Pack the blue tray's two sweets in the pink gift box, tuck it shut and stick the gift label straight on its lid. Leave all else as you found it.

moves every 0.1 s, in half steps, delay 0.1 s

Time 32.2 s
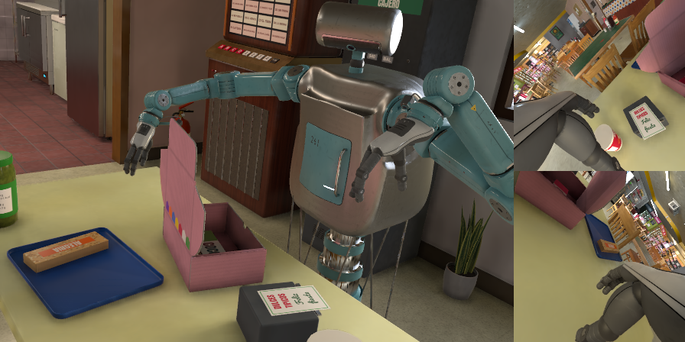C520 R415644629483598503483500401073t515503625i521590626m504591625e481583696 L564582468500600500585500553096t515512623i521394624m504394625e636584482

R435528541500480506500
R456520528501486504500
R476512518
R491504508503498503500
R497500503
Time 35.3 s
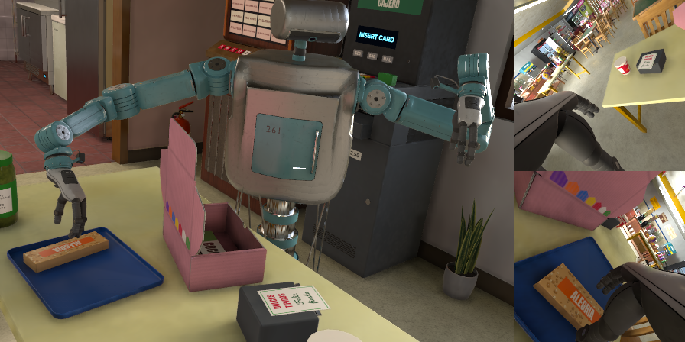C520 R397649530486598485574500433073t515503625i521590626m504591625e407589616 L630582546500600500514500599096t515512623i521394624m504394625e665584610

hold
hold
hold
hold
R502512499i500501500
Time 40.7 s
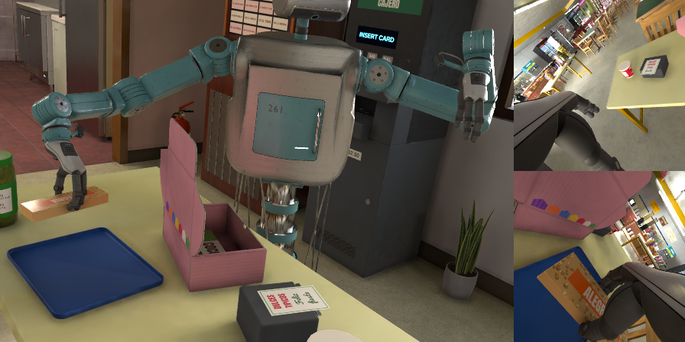C520 R398631527486598485575500434057t516510625i521582625m504582625e415584612 L630568547500600501513499599096t515512623i521394624m504394625e664570612

B500501499
B501503494
B501508486
B502514477
B503519468
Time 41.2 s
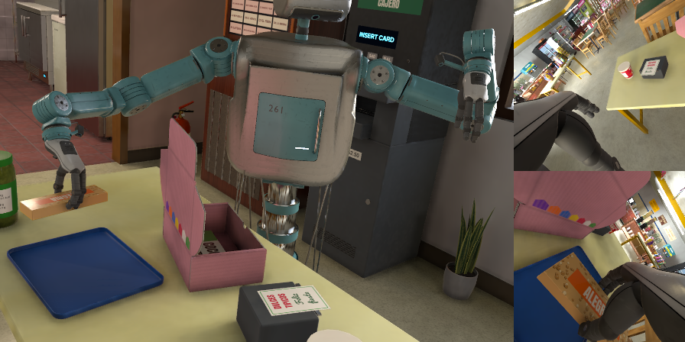C520 R397630530486598485574500433057t516510625i521582625m504582625e415584614 L629568544500600501515500599096t515512623i521394624m504394625e665570609

B504524459
B505529451
B506533444
B507536437
B508539432
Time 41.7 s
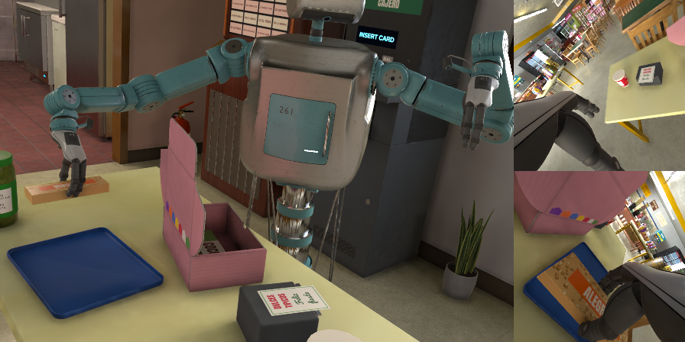C520 R392630553483598488560500420057t516510625i521582625m504582625e427584634 L623568523500600501533499594096t515512623i521394624m504394625e670570575

B509542428
Rt500516498 B509544424
B509545421
B510545420
B510546421
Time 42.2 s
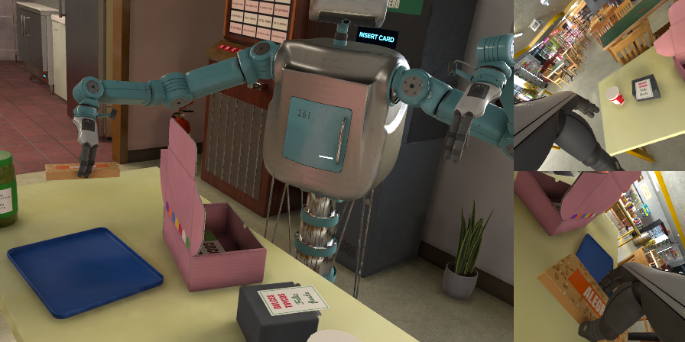C520 R391630584481598492538500407057t515510624i521582625m504582625e444584652 L607568497500600501556499583096t515512623i521394624m504394625e667570539

B510546422
B509544423
B509542426
B508540430
B507537436
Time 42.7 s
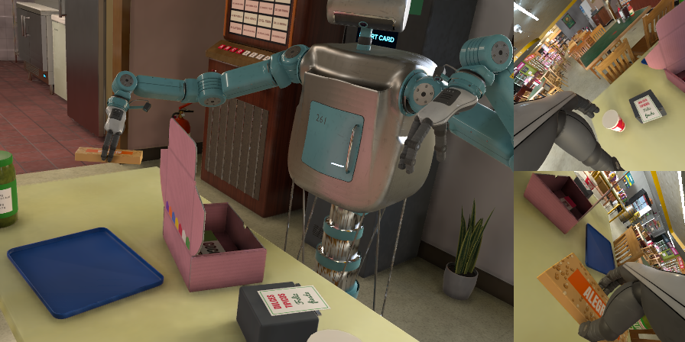C520 R402630623479598499506500400057t515510624i521582625m504582625e476584671 L578568471500600501580499560096t515512623i521394624m504394625e646570488

B506533442
B505530449
B505526456
B504520464
B503515473
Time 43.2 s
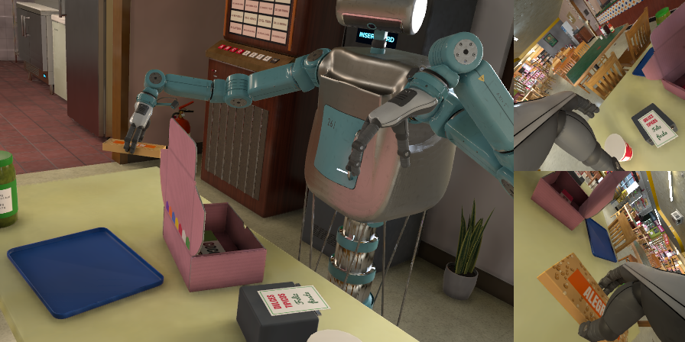C520 R414630644479598503486500401057t515510624i521582625m504582625e495584676 L556568459500600500590499543096t515512623i521394624m504394625e628570465

B501510483
B500505492
hold
hold
hold
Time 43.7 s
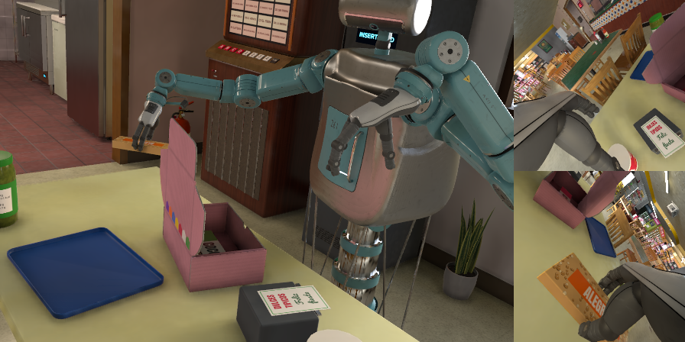C520 R418630648480598504481500402057t515510624i521582625m504582625e499584677 L551568458500600500592499539096t515512623i521394624m504394625e625570461

hold
hold
R508500491500502500500 L494502502500504500500t500497501i500503501m500504500
R518500479500506500500 L488504505499510498500t500491501i500509501m500509500
R537502460500512500500 L479506510497520500500t500488501i500511501m500512500
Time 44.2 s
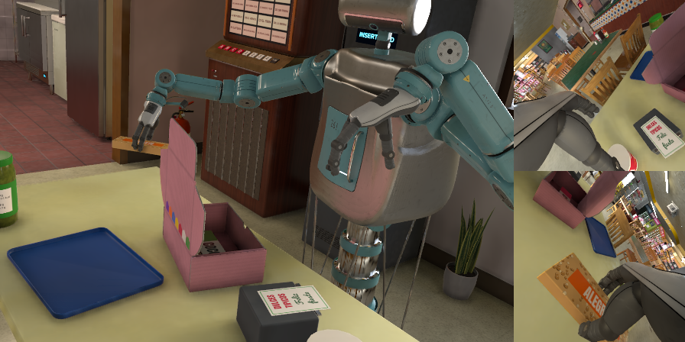C520 R418630648480598504481500402057t515510624i521582625m504582625e499584677 L551568458500600500592499538096t515512623i521395624m504395625e625570461

R552502444500518500500 L473510515496530501500t500489500i500512500m500512500
R566504429500522500500 L465512517494536500500t500489500i500511500m500512500
R572504421499522498500 L460514519494538500500t500488500i500511500m500512500
R575502416497522500500 L459514520494538500500t500486500i500511500m500512500
R575502416497524500500 L460516521496538501500t500488500i500511500m500512500e490466495
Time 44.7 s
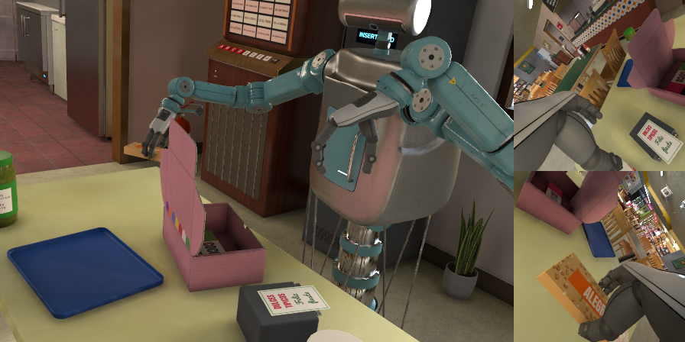C520 R432631633481598508465501406057t515510624i521582625m504582625e509590686 L543571462501600496599499513065t515494624i521414626m504414625e625564460

R575502416497524500500 L460514519496538501500t500498500i500501500m500501500e469502492
R574504417499524498500 L457514521497540503500t500490499i500507499m500503499e445534492
R571504417499524498500 L456514520496540501500t500498500i500504500m500503500
R571502417499524498500 L459514520494540502500t500501500i500501500m500501500
R568502414500524500500 L462516520494540502500t500492499i500506499m500504500
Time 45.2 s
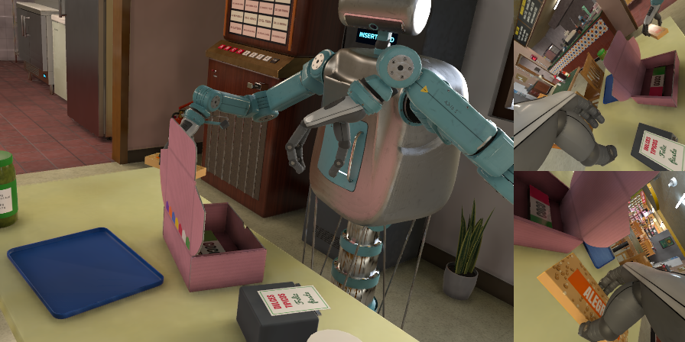C520 R451632611482598511446500416057t515510624i521582625m504582625e513598683 L532575467498600492597500477041t515480624i521425625m504423625e616565458

R563502411500524500500 L462516520496540501500t500499500i500501500m500502500
R553502406500524500500 L460516519496538501500t500494499i500504499
R545504402500524500500 L459514520495538504500t500503500i500498500
R542504399500524500500 L460514519495538504500
R541504398500524500500 L460514519495540504500i500497501
